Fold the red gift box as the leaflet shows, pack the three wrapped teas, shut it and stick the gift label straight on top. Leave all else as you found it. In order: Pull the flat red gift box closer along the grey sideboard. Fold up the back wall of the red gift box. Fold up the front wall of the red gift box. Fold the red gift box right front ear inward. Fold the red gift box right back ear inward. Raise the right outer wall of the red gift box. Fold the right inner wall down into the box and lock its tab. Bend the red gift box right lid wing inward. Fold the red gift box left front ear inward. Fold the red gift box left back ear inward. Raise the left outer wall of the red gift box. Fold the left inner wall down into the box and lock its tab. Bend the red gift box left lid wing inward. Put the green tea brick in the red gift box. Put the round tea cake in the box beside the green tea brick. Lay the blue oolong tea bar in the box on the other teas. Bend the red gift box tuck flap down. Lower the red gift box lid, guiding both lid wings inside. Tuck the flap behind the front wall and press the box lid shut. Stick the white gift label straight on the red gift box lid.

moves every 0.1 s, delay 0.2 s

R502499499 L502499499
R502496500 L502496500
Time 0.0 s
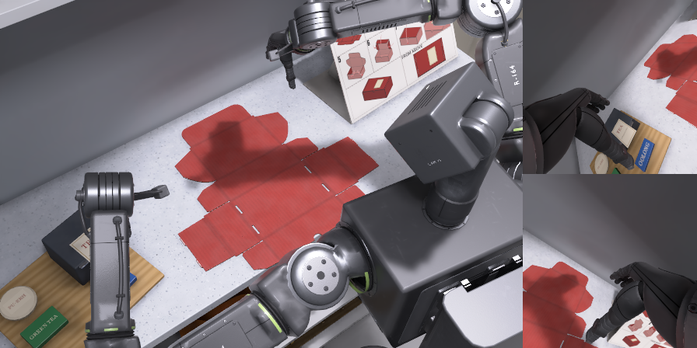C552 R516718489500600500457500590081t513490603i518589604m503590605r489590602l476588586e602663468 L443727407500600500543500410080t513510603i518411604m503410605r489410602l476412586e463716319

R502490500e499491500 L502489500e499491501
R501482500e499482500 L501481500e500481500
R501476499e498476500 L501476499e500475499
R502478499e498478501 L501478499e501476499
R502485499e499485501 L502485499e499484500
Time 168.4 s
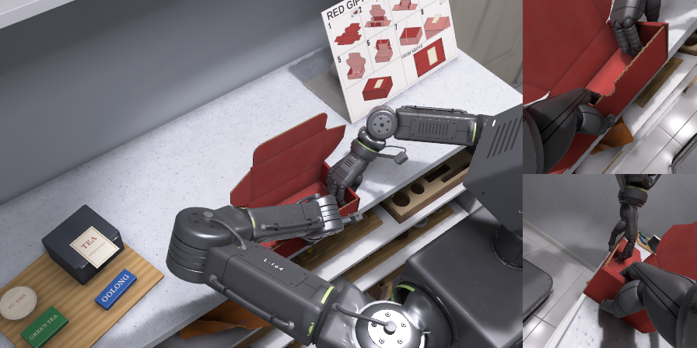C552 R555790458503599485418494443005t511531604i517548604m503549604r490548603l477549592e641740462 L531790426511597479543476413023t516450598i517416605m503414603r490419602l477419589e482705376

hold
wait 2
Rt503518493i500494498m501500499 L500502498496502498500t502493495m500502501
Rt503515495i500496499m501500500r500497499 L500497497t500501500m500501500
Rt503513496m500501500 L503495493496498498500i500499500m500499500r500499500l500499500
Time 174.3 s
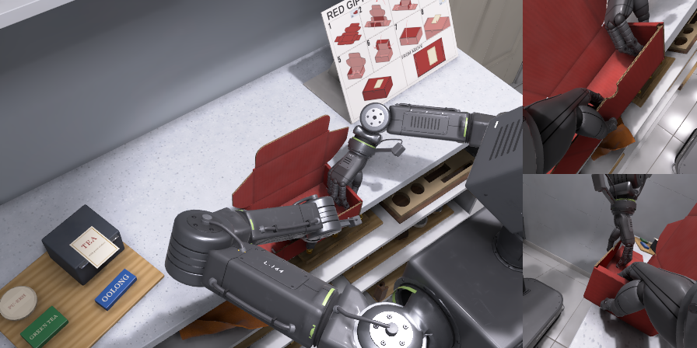C552 R556789456509594466419487443004t512531605i520547605m504548604r490547602l477547592e637740462 L531789426509597478535476410027t516457600i518417605m503416604r490419602l477419590e481705375

R501514499494502497500t504532484
Lt497504502
R500514499 Lt497505503
Lt496505503
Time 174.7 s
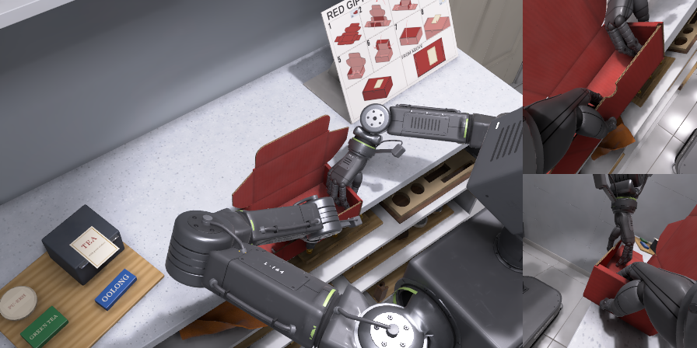C552 R556790456508594467419487443004t512531605i519547604m504547603r490546602l476547591e637740462 L531789425509597478535476409027t516456599i518416605m503415604r490419602l477419590e481705375

Lt498502501
hold
Lt501498499m500496501
Rt504525488i499491496m500499500r500498499
Rt503521491i499493497m500500501
Rt502518493i499495498m500501501r500499500
R500515500t502516495i499496499m500501501l501501500
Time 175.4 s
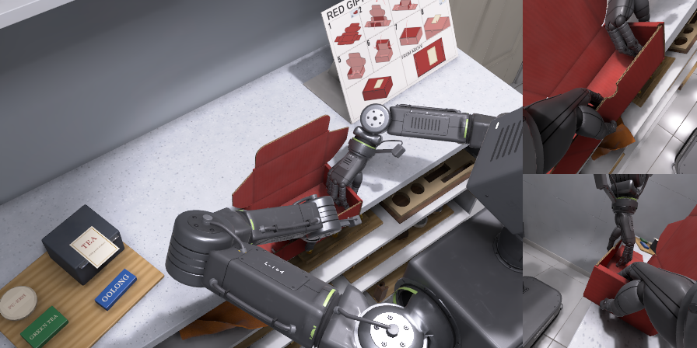C552 R556790456508594467419487443005t512530605i518547604m504548603r490546602l476547591e637740462 L531789426509597477535476410030t513459601i518417605m503416604r490419602l477419590e481705375

Rt502515495i499497499m500502500 Lm500497501
R500516500t502514496
Rt501513496i500498499l501501501
R501517500
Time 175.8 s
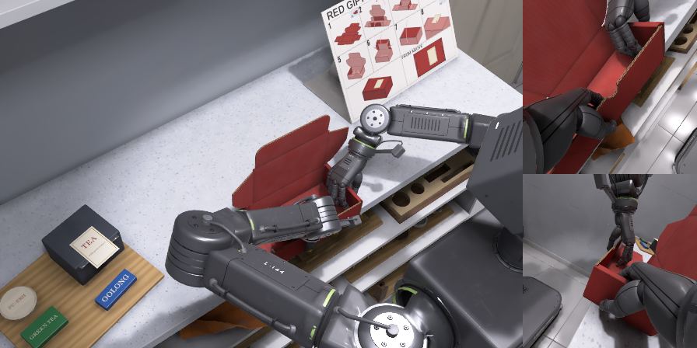C552 R555790456508594467419486443006t512529605i518548605m503549604r489546602l476548591e637740462 L531789426509597477535476410030t513459601i518417605m504416604r490419602l477419590e481705375

R501517500t501512496
hold
Rt501512497m500501501l500499500
hold
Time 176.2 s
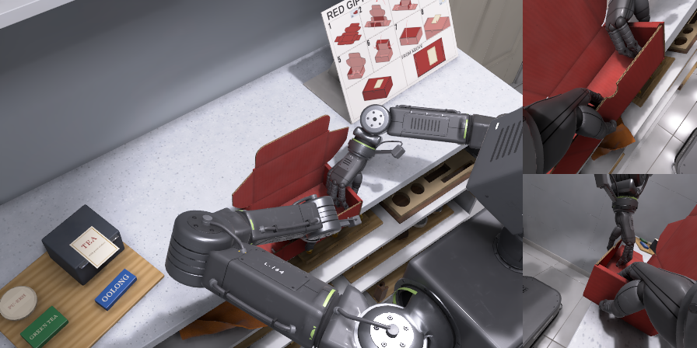C552 R555790456507594467419486443007t513529605i518547604m503550604r490546602l476549592e637740462 L531789426509597477535476410030t513459601i518417605m504416604r490419602l477419590e481705375

hold
Rt500506499i500499500
Rt500500499i500501500m500499499l501501500 Lm500498501
Rt500499499m500500499r500501500l501502500
Rt500499499i500502500m500502499r500502500l501503500
R502515500t500499500i500503500m500503500r500504500l501503500
Rt500499500i500504500m500504500r500504500l501504500
Rt500493500i500507501m500506501r500509500l501508500
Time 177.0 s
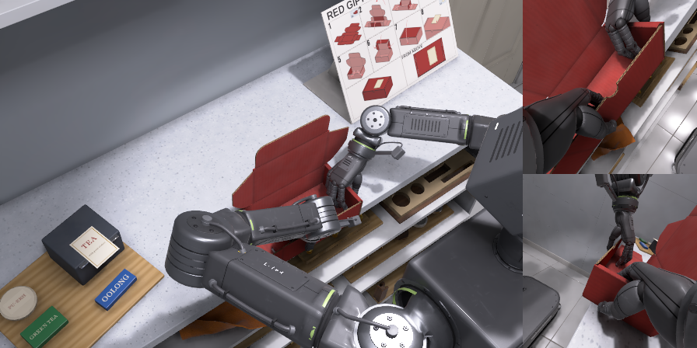C552 R555791456506594467419486443012t513525605i518549604m503551604r490547602l476550592e637740462 L531789426509597477535476409030t513459601i518417605m504416604r490419602l477419590e481705375

Ri500506501r500509500
Rt500496499i500505501m500503501l501507500
Rt500500499
R503512501
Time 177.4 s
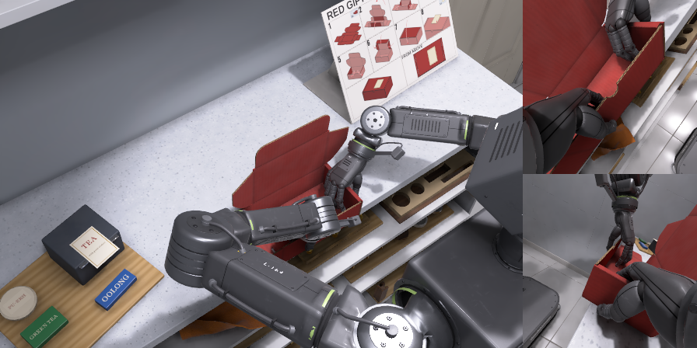C552 R555791455506594467419485443024t513520605i518556605m503557605r490556602l476557592e637740462 L531789426509597477535476409030t513459601i518417605m504416604r490419602l477419590e481705375

R503507501
R503501501
R502496501
R502494501 Lt500499499
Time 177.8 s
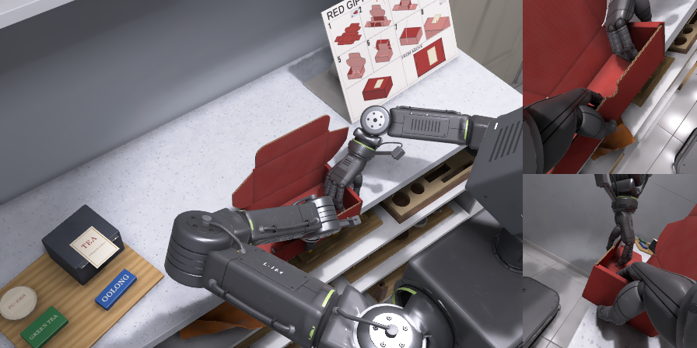C552 R555790455507594466419486444024t513520604i518557605m503558605r490558602l476560592e637740462 L531789426509597477535476409030t513459601i518418605m504416604r490419602l477419590e481705375

Lt501496497
R501497500497501498500 Lt502493496
Lt503492495
Lt503489494
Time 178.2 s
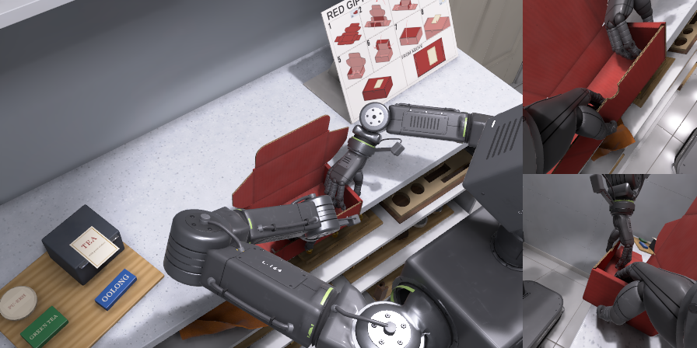C552 R556789456510592463418486444024t513520604i518557605m503558605r490558602l477560592e637740462 L531789426509597477535476409029t513460601i518419606m504418605r490419602l477419590e481705375

Lt504488493
hold
hold
hold
hold
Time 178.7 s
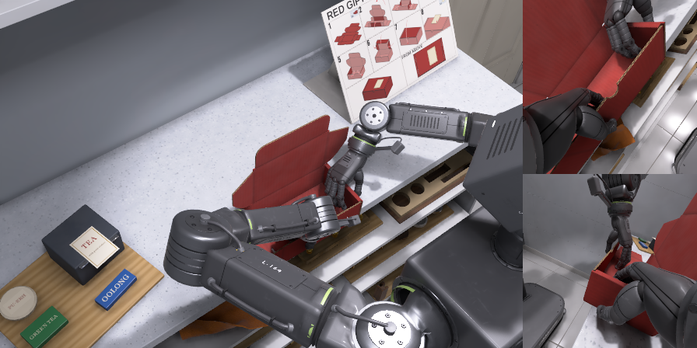C552 R556788455510592462418486445024t513520604i518557605m503558605r490558602l477560592e637740462 L531789426509597478535476409028t515458600i518418605m504417604r490419602l477419590e481705375

R499502501
hold
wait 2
R500501500506501502500t500502500i500497500m500498500r500498500l500497500e506495502 Lt500501502
R499502499510501503500t500504500i500495500m500496500r500495500l500495500 Lt500500502m500498501
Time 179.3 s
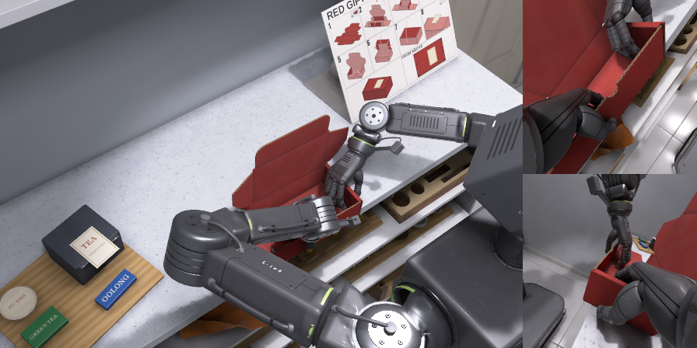C552 R556788456510592462418486445024t513520604i518557605m503558605r490558602l477560592e636740462 L531789426509597478535476409027t515457600i518418605m504417604r490419602l477419590e481705375

R500501499510501503500i500494500m500495500l500495500 Lt500499501
R500501499t499503500i500494500m500495500r500495500l500494500 Lt501496499
Rt499503500i500494500m500495500r500495500l500494500 Lt501494497
R499500500501500500500i500494499m500495500r500495500l500494500
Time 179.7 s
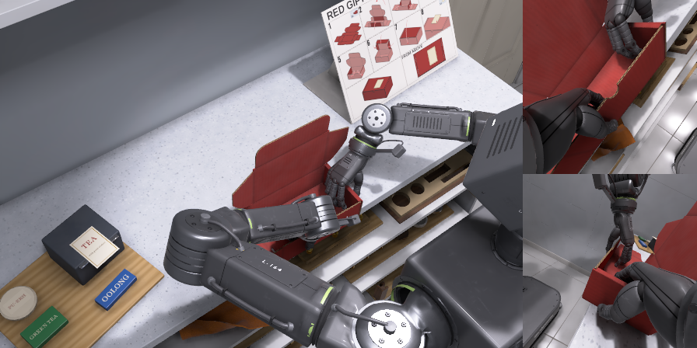C552 R555789456507595470417489445016t513524604i518552606m503554605r490554602l477555592e639738463 L531789426509597477535476410028t515460602i518419606m504418605r490419602l477419590e481705375

Rt500503500i500494499m500495500r500495500l500494500
Rt500503500i500499499m500495500r500495500l500494500
R498500502500497500500t500504500i499500500m500495500r500495500 L501508497497497499500
R497500504500495500500t500499500m500497500r500495500l501498499 L503508497497494499500
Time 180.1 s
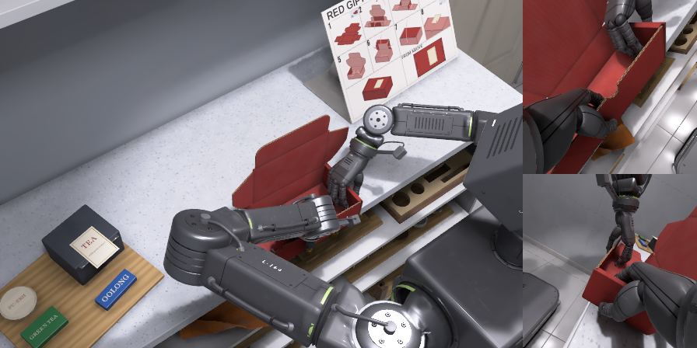C552 R555789456507596471417489445008t512527604i518547606m503548605r490548602l476548592e639738463 L531789426509597477535476409028t515459601i518419606m504418605r490419602l477419590e481705375

R495501506500493500500t501509497i499494498m500498498r500498499l501498499 L504508496496492499500e505505507
R495501507500493500500t501519493i499489496m500496497r500497499e484496504 L505508496496492499500e505504508
R496500505500494500500t502526488i499486494m500494496r501496498 L504508496496494499500
Rt501525489r501497499
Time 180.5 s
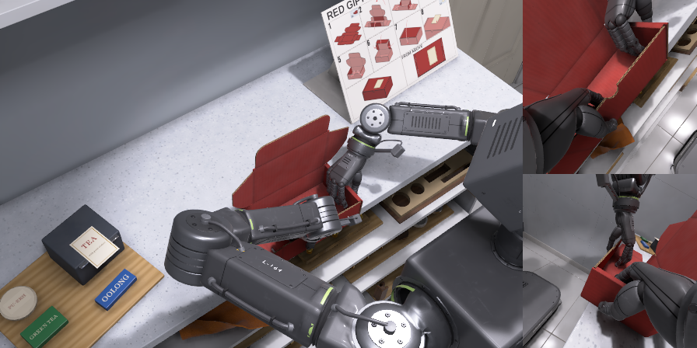C552 R554789457509596472421489440006t514528604i517546605m503546605r489545602l477545592e636738463 L532789426510597478540476412028t515457601i518418605m504416604r490419602l477419590e482705376

Rt500524489i500486494m501493497r501496498l500499500 Lt499503501
Lt499504500
Lt499506500
Rr500497499 Lt500501500i500502500
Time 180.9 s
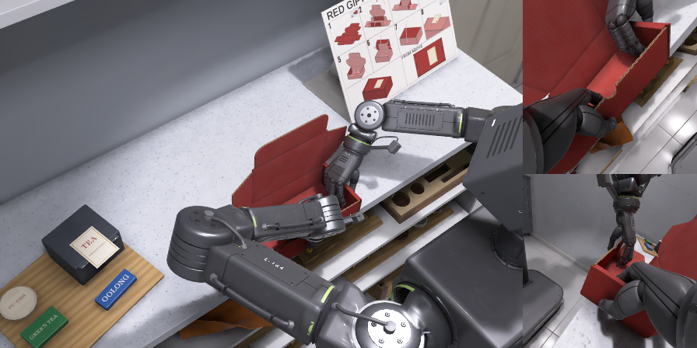C552 R554789458510596472423489437004t514529604i517546605m503545605r490544602l477544592e634737464 L532789426511597478543476413029t515457600i518417605m503414604r490419602l477419590e482705377

hold
hold
Rt498521491i499487495m500495497l501499500 L501503497i500501500m500500501l500499500
Rt497518493i499489496m500495498 L501498497t500501500i500500501m500500501l500499500
Rt497517494m500496498 L501493497t500503500i500499500m500499500r500499500
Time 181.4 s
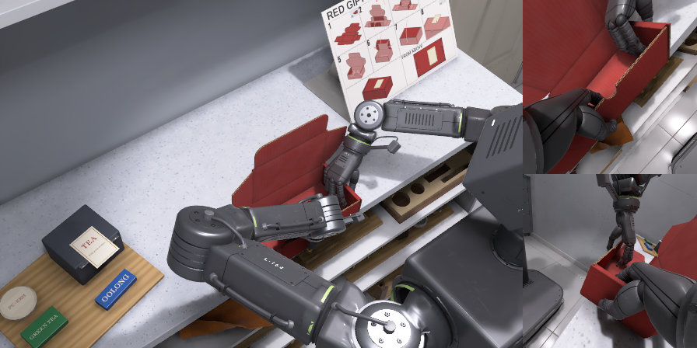C552 R554789458510596472423489437004t515529604i518546605m504545605r489544602l477544592e634737464 L532789426511597478543476413031t515459601i518416605m503414604r490419602l477419590e483705377

Rt497516494i498490496 L501489495498501498500t500504500i500498500m500499500r500498500l500499499
Rt497516494i498491496 L504489491499502499500t499509502i500497500m500497500r500496500l500497499
Rt497515494m500497498 L507491486499503499500t499524504i500495499m500496501r500494500l500494497
R501500498t497515495i499492497 L508496486t499534504r500494500l499492496
